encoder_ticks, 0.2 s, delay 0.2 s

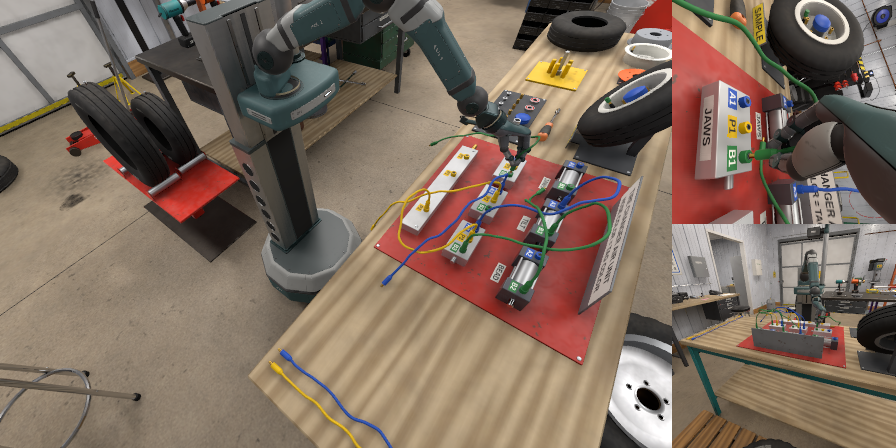R joints -22 58 83 -13 -34, 731 267 948, 43 -19 -88, 64 75 15, 0, tips 15 41 124, 26 58 127, 7 47 123. Torso joints 738. Base. Camera 806 -578 1570, -45 44 -78, 77 63 -8
1795,2703,2995,1899,1658,0,15,41,124,26,58,127,7,47,123,738,0,0,2048

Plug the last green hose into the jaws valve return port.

1795,2712,2991,1894,1659,0,18,65,112,21,42,120,5,40,119,738,0,0,2048
